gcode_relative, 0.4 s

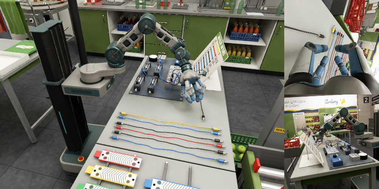R 705 -173 951, 32 -75 -58, -50 -65 58, 35, tips 0 -27 157, 27 0 157, 0 26 157, -27 0 158. Base. Camera 572 -1043 1584, -14 80 -59, 99 17 -1

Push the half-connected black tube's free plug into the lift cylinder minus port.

G91 G1 X7.8 Y-6.4 Z-1.4 A3.8 B-0.4 C-1.4 S37.4
M100 (thumb) 0.0 -1.1 0.2
M100 (index) 1.0 0.0 0.1
M100 (middle) 0.0 1.6 -0.1
